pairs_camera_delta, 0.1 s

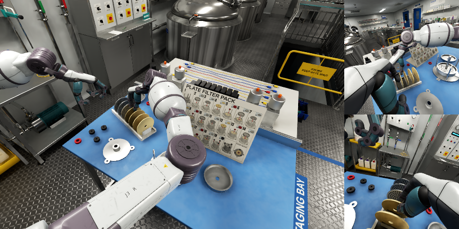R -218 -42 990, -21 82 53, -68 -51 52, 1, tips 22 47 154, 30 68 155, 6 68 155. L -366 -64 821, 22 87 44, -76 43 -48, 26, tips 24 -26 134, 25 -90 136, 8 -54 93. Base. Camera 773, 2 -73 -68

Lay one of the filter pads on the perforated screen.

R: position x=+0 y=+0 z=+0 thumb thumb_x=+1 thumb_y=+11 thumb_z=-4 index index_x=+0 index_y=-7 index_z=-3 middle middle_x=+0 middle_y=-4 middle_z=-2 | L: position x=+0 y=+0 z=+0 grip=+1 thumb thumb_x=+0 thumb_y=+0 thumb_z=+0 index index_x=+0 index_y=+0 index_z=+0 middle middle_x=+0 middle_y=+0 middle_z=+0 | base forward=+0 left=+0 turn_left=+0.0
